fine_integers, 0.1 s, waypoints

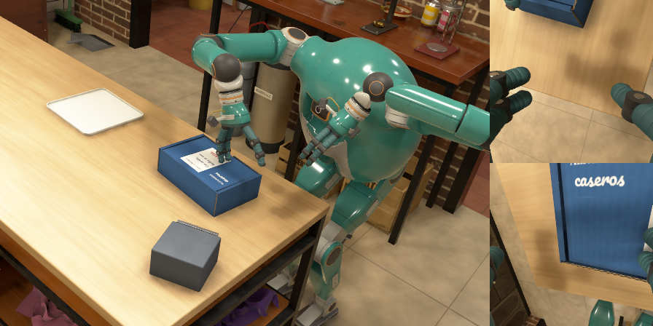R 556 79 919, -3 43 -90, 4 -90 -43, 123, tips 0 -70 146, 12 70 146, -12 69 147. L 439 207 966, 43 -26 -86, -88 -34 -33, 70, tips 0 44 144, 12 -43 145, -12 -43 145. Base. Camera 1459 955 1716, -61 -58 -54, -75 64 15
55639,7943,91901,-26947,-664,311,12250,0,-7029,14588,1152,6972,14615,-1151,6891,14701,43895,20723,96610,-24102,17732,-8070,7003,0,4397,14387,1152,-4313,14512,-1152,-4318,14501,0,0,0

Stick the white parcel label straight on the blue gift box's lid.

55603,7933,92286,-26944,-833,354,12185,0,-7042,14584,1151,6898,14584,-1152,6817,14661,43863,20710,96601,-24052,17685,-8044,6955,0,4348,14330,1152,-4322,14507,-1151,-4322,14507,-33,19,-1
